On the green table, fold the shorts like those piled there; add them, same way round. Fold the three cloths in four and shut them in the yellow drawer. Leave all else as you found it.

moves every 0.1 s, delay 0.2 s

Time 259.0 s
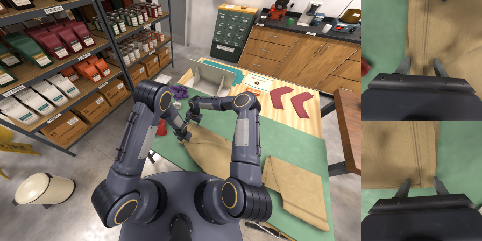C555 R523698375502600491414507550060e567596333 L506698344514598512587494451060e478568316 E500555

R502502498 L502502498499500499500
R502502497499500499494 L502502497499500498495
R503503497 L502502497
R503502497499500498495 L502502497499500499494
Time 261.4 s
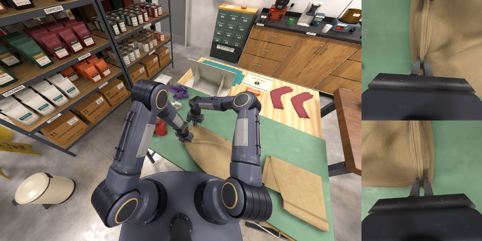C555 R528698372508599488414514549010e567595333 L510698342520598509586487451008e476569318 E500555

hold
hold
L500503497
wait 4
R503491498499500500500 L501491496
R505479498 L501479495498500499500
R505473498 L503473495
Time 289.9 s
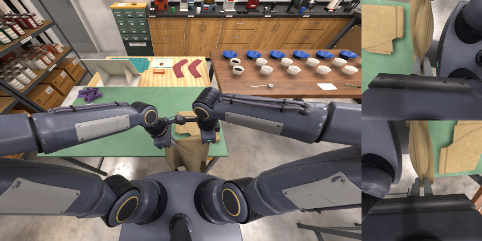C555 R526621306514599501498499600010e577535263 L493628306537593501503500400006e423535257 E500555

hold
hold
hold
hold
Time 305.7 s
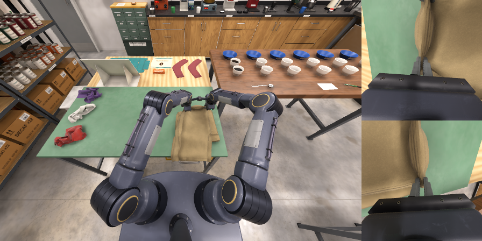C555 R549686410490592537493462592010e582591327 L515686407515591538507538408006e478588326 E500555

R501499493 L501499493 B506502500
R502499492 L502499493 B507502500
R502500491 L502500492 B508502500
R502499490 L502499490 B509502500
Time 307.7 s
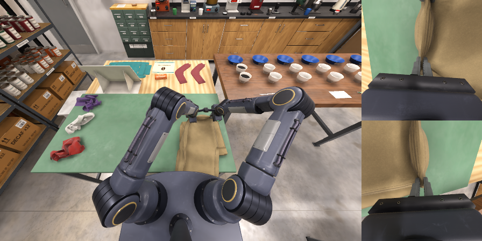C555 R557686384490592537493462592010e589574315 L523686381515591538507538408006e490573313 E500555

R504499483500499500500 L504499483e508496491 B516505500
R504499484 L505499484e508496491 B516505500
R504499485 L504499485e508497492 B515505500
R504499484 L504499484e508497491 B515505500
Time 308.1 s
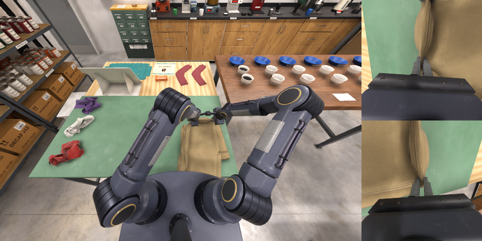C555 R559686378490592537493462592010e590571312 L525686375515591538507538408006e493571309 E500555

R504499485 L504499486e507498492 B514504500
R503499485 L503499486e507498492 B513504500
R503499486 L503499486e507498492 B513504500
R503499487 L503499487e507498492 B513504500
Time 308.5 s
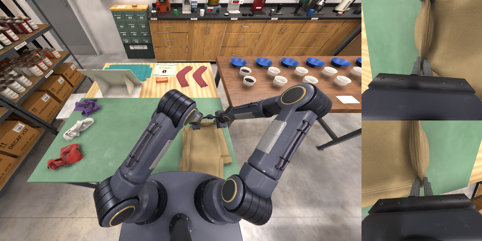C555 R562686371490592537493462592010e589567310 L528686368515591538507537408006e497569304 E500555

R503500487 L503499488e506499493 B512504500
R503500488 L503500489e506499493 B511504500
R502499489 L503499489e506499493 B510503500
R501499490 L502499490e505499494 B509503500
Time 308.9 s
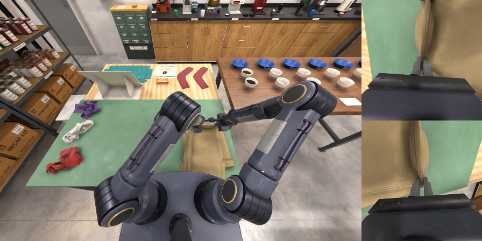C555 R563686366490592537493462592010e588565308 L529686363515591538507537408006e499568301 E500555

R502500490 L502499491e504500495 B509503500
R501499492 L501499492e504500495 B508502499
R501499492 L501499493e503500496 B506502500
R501499493 L501499494e503500497 B505502500
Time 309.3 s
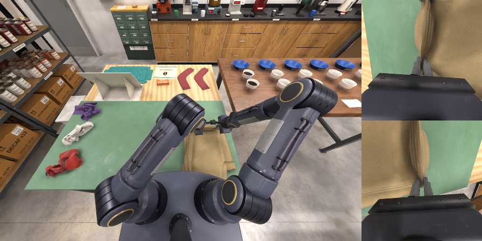C555 R565686362490592537493462592010e584561308 L531686359515591538507537408006e501567298 E500555

R500499494 L501499495e502500498 B504502500
R500500496e496499502 L500499497e502501499 B503501500
R499500497e493499503 L500499497e502501499 B502500500
Re498500501 L499499498e501501499
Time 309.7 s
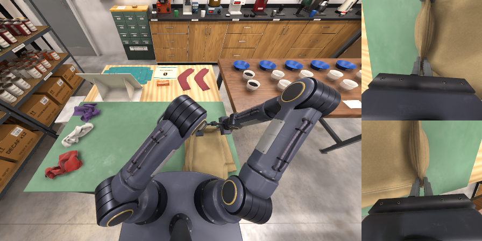C555 R565686360490592537493462592010e583560308 L531686357515591538507537408006e502567297 E500555

R500500498e500501501 Le501502500
Re499501501
Re499501501
Re499501501
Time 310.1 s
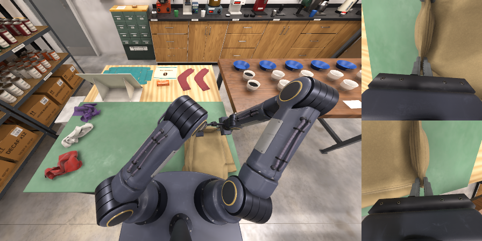C555 R565686360490592537493462592010e583560308 L531686357515591538507537408006e502567296 E500555

Re500500501
Re500500501
Re499501501
Re499501501
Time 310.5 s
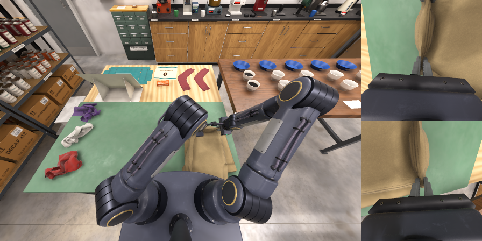C555 R565686360490592537493462592010e583560308 L531686357515591538507537408006e502567296 E500555

Re499500501
hold
L499499499
hold
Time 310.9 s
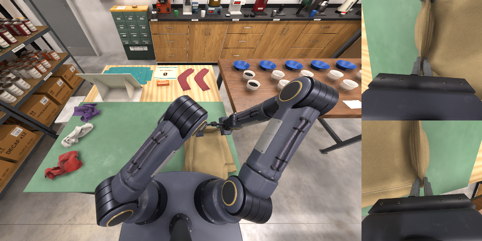C555 R565686360490592537493462592010e583560308 L531686357515591538507537408006e502567296 E500555

R501501502 L501499503500500500500
R505501508499499500500 L505499509499499500500
R507500513 L507500513
R507497516499499499500 L507500514500499500500
R509499514 L509499513500499500500
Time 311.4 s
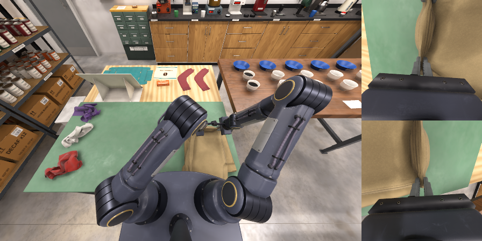C555 R566687361489592536492463592010e575560311 L532686359515592537508537407006e502568298 E500555

R509500514499499499500 L509499513500499500500
R509500514 L508499513499499500500
R508500514499499499500 L507500513499499500500
R507500514 L507500513
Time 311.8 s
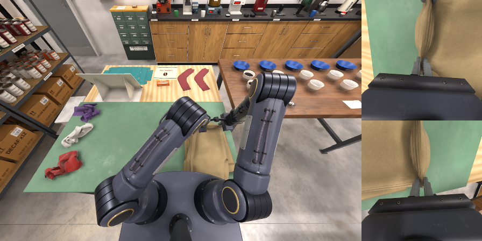C555 R571687369490593535490464593010e561562318 L537686366514592536509535407006e503573301 E500555

R506500514 L506500513500499500500
R505500515500499500500 L505500514
R503500516 L502500515
R501501517500500500500 L500501516
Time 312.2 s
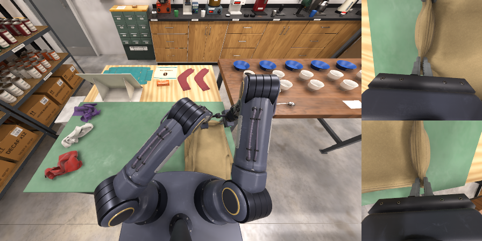C555 R574687376489594533489466593010e557566321 L540687372513593535510534407006e503577304 E500555

R500501517 L500501517
R501501516 L501501517
R501501516 L501501516
R501501516 L501500516
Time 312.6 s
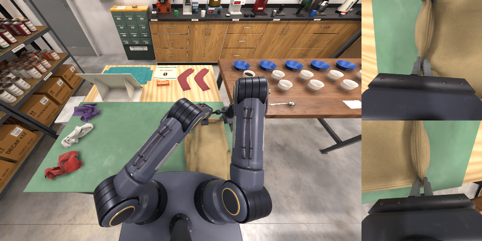C555 R575688383489594533489466593010e554571325 L541688379513593535510534407006e502582309 E500555

R501501516 L500501516
R500501516 L499501517
R498502516 L497502517
R496502515501501500500 L496502516
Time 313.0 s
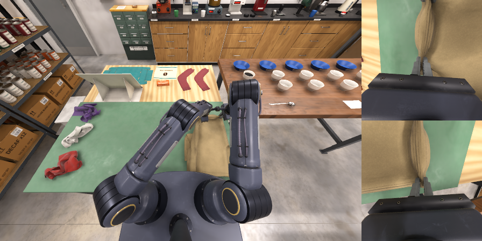C555 R575688390489594533489466593010e552575327 L541688386513593535510534407006e501586312 E500555

R495502514502501500500 L495502515502500500500
R495503514 L494503516
R495503515502501500500 L494503516502501500500
R495504515 L494503516502501500500
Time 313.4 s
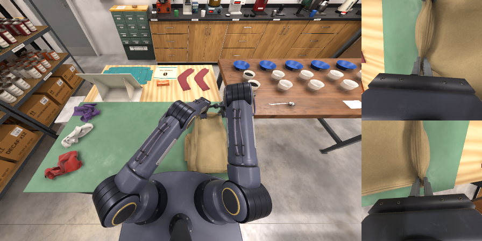C555 R574690398489593534490465593010e550581330 L540690394513592536510535407006e498593317 E500555

R495503514 L495502516
R496502510501500499500 L496502511
hold
hold
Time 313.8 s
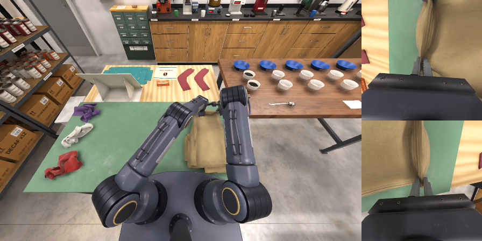C555 R572692404489593536491463593010e549585332 L538691401513592537509536407006e496598320 E500555

R499498499 L499499499501500500500
hold
hold
hold
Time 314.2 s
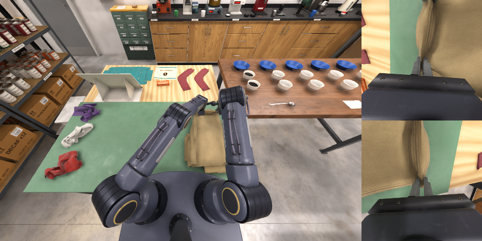C555 R572692405490593536491463592010e548586332 L538692402513592538509537408006e496599320 E500555

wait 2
R497497504 L497500504501500499500
R496495509 L495501509
R495495511500500500500 L494502511501501500500
R495496510 L495503510
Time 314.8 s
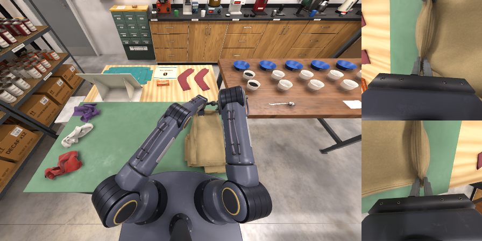C555 R571692406490593536491463592010e548587332 L537692403514591538509537408006e495599321 E500555

R497497506 L497506507
R498498502 L498508504501500499500
L498505501
hold
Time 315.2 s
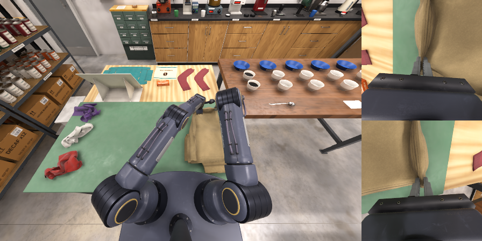C555 R570690410490593536491463592010e546589333 L536694407514591538508537408006e494605323 E500555

L499501499
L499500499
hold
R500498499
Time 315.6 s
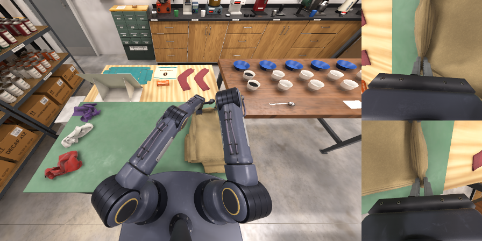C555 R570690411490593536491463592010e546589333 L536696408515591539509538408006e493606323 E500555

L499499499
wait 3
L499500499500500500511
R499499499
hold
hold
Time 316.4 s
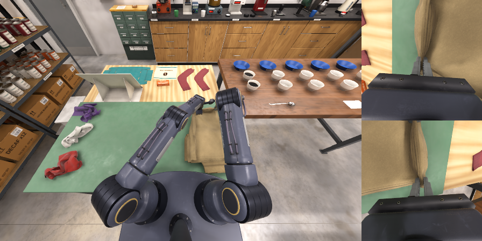C555 R570690411490593536491463592010e547589333 L536696408515591539509538408006e493607323 E500555

hold
hold
L499498500501500500520
L499498501
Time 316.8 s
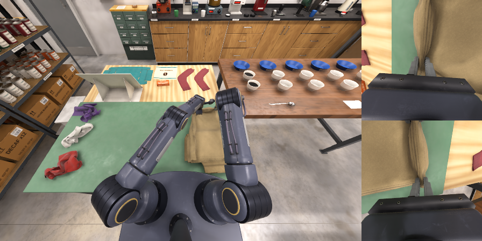C555 R570690411490593536491463592010e546589333 L536696408515591539509538408017e493607323 E500555

L499498502
hold
hold
hold
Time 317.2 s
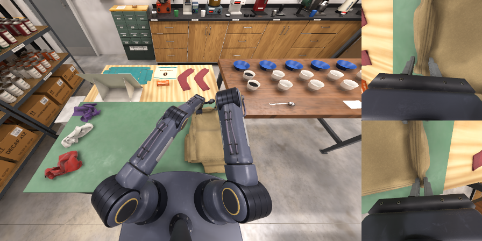C555 R570690411490593536491463592010e546589333 L536695409515591539509538408037e493608323 E500555

hold
hold
L498499499
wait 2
L496483499500500500514
L493468499500500500524
L493466493499500501500
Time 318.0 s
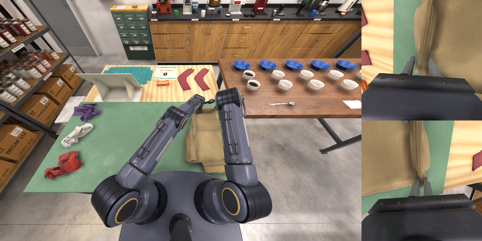C555 R570690411490593536491463592010e546589333 L535695409514591539509538408037e493607323 E500555

L493474483497500502530
L494481473495501502500
L494486465493501502508
L494489461493501502500
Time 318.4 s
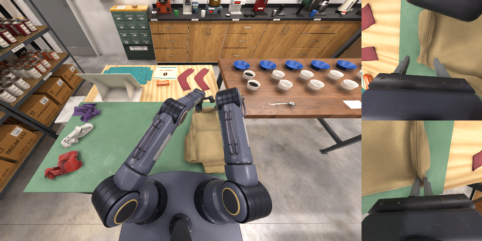C555 R570690411490593536491463592010e546589333 L532682404513592536508536407067e492594321 E500555

L495489460493501503505
L495489461492501503500
L495489461492501503506
L495489461493501502500
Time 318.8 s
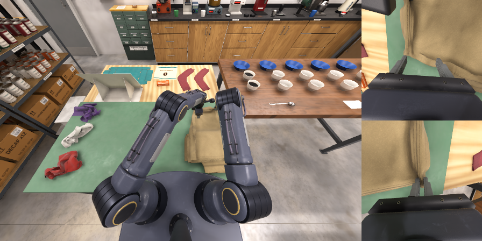C555 R570690411490593536491463592010e546589333 L530677386510596525505524403077e491577314 E500555

L496489461493501502503
L498493461493501502500e502484486
L502498460494501501503
L504501461495500501500
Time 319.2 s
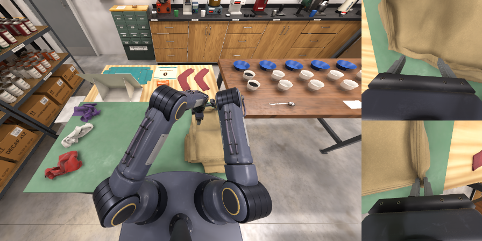C555 R570690411490593536491463592010e547589333 L529673371507598516503516401086e490569310 E500555

L506502461496500500503
L506503461496500500500
L506503461496500500503
L506503462496500500500
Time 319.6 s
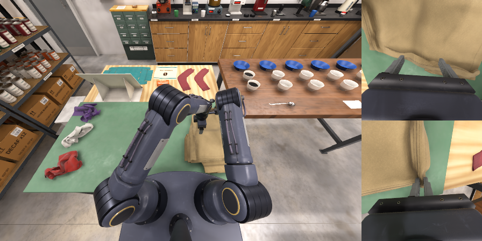C555 R570690411490593536491463592010e546590333 L531674354507599509502509400092e492563303 E500555

L506504461496500500500
L506505464496500500500
L505510469496500500500
L502522481
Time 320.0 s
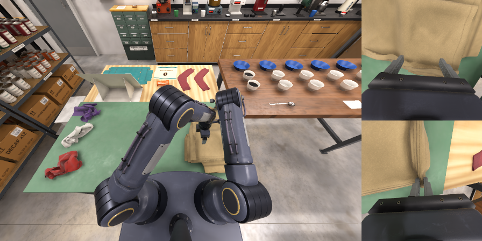C555 R570690411490593536491463592010e546590333 L534676338506600503503503400095e494560298 E500555

L500530493499500499503
L499520499
hold
L500499499
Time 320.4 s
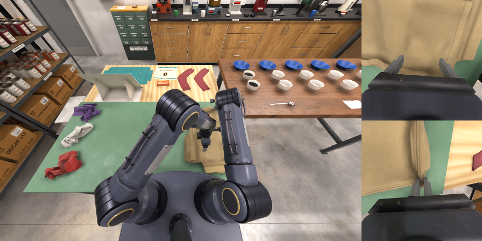C555 R570691411490593536491463592010e546590333 L536686331507600500503500400095e497564299 E500555

L499499499
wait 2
L499500499
L497502499
L496504499
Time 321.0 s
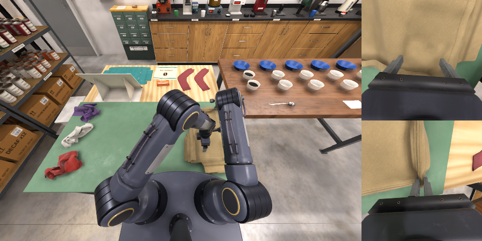C555 R570690411490593536491463592010e546590333 L536686331507600500503500400098e497564299 E500555

L496505499
L496505499
L497504500
L498503500
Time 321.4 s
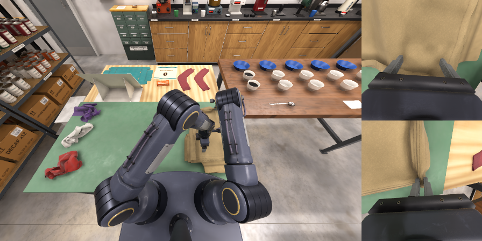C555 R570690411490593536491463592010e546590333 L535688331507600500503500400098e498565300 E500555

L499503499
L499503499
L500503499500500501497
L500503499500500501509
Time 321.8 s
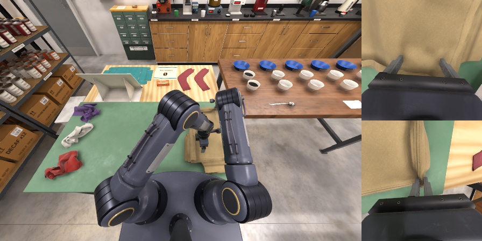C555 R570690411490593536491463592010e546590333 L534690331507600500503500400098e498567301 E500555

L499499499500500500500
hold
hold
hold
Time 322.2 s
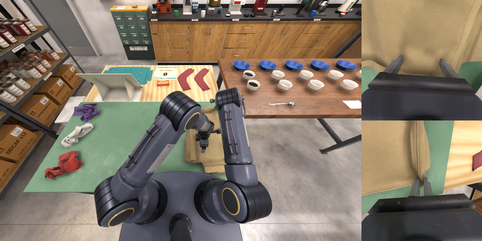C555 R570690411490593536491463592010e546590333 L534690332506600500502500400095e498567301 E500555

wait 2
L497499499
L495498499501499499500
L491498499
L488499499
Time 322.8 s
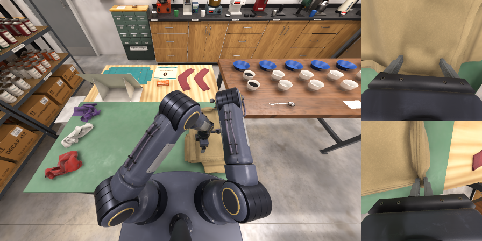C555 R570690411490593536491463592010e546590333 L534690331507600500503500400097e498567301 E500555

L487500499
L488500499
L487499498
L487499499
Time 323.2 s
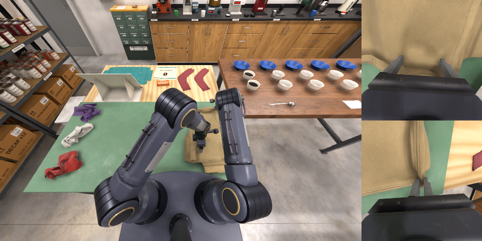C555 R570690411490593536491463592010e546590333 L530690331507600501503501400097e495565302 E500555

L487500499
L487500499
L487500499
L487499499
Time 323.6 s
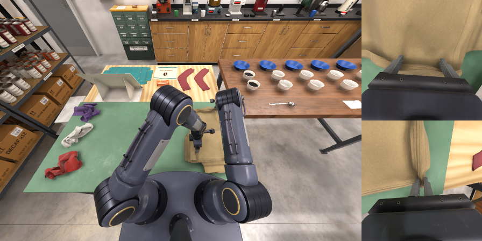C555 R570690411490593536491463592010e546590333 L524690331507600501503501400097e493563303 E500555

L486500498
L486500499
L486500499
L485500499
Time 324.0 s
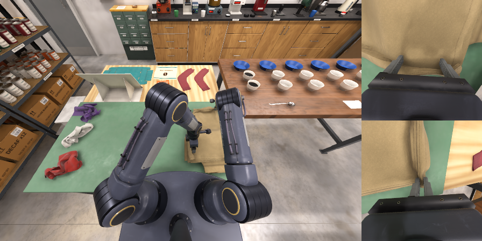C555 R570690411490593536491463592010e546590333 L519690331507600501503500400097e489562304 E500555

L485500499
L486500499
L486500499
L486499499
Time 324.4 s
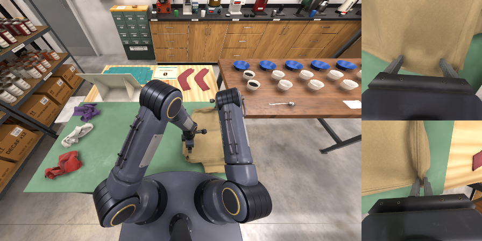C555 R570690411490593536491463592010e546590333 L512690331507600501503501400097e485561306 E500555

L486499499
L486500498
L486500499
L486500499
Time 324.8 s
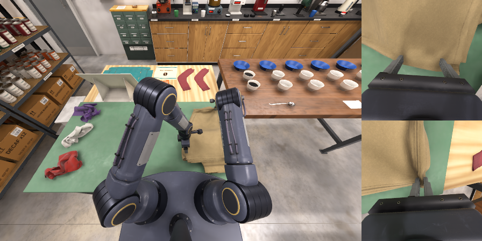C555 R570690411490593536491463592010e547590333 L507690331507600501504500400097e482560307 E500555

L486500499
L486499499
L486499499
L486498499
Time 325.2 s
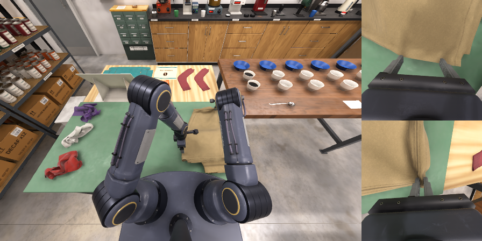C555 R570690411490593536491463592010e547590333 L501691331507600501503501400097e478559308 E500555

L486490500
L486480501
L486475501
L486477501
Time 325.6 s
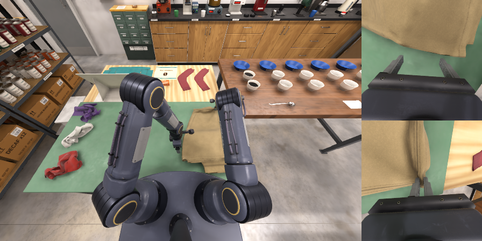C555 R570690411490593536491463592010e547590333 L495689331507600501503501400097e473557309 E500555

L491486501
L496495499
L499499499
hold
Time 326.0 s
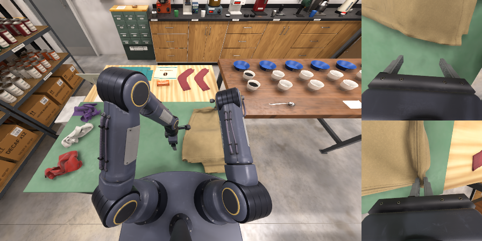C555 R570690411490593536491463592010e547590333 L490680332507600501503501400097e466550304 E500555

hold
hold
hold
L501500499
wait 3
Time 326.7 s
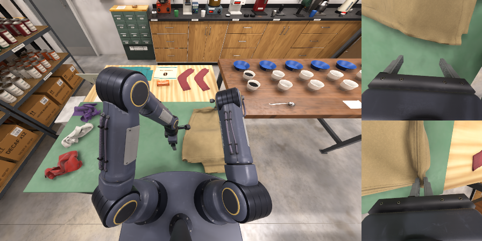C555 R570690411490593536491463592010e547590333 L490680331507600501503500400097e466550304 E500555

hold
L519498497500500496500
L540497495500501493500e510504501
L547497494500501492500e513505501
L547497494500500492500
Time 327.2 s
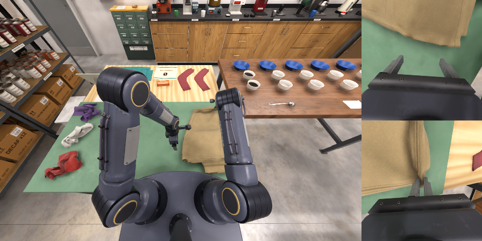C555 R570690411490593536491463592010e547590333 L496680331511599501503500400097e468551304 E500555

L546499494500500492500
L545501495500500494500
L545504496500500496500
L544507498
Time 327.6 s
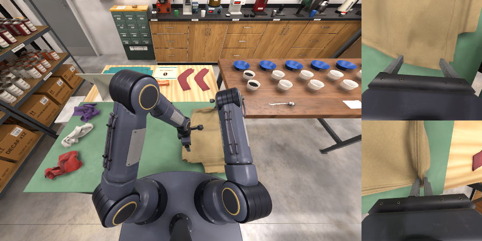C555 R570690411490593536491463592010e547590333 L517679329522598500503500400097e475554305 E500555

L543508498
L542508498
L535509498
L529510499
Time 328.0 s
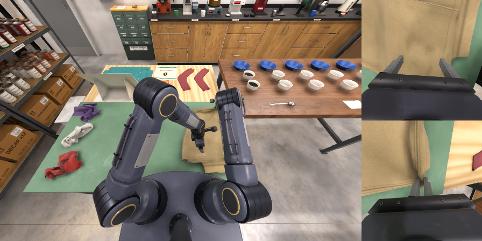C555 R570690411490593536491463592010e546590333 L537682328524597500503500400097e488561303 E500555

L519512499
L510513500
L504508500
hold
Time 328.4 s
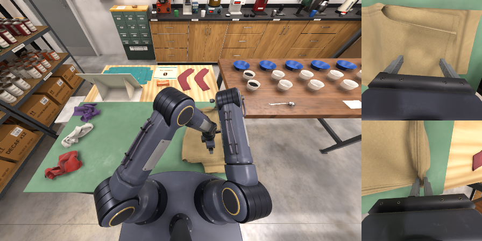C555 R570690411490593536491463592010e546590333 L547687328524597500503500400097e495566303 E500555

hold
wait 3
L498499499
hold
hold
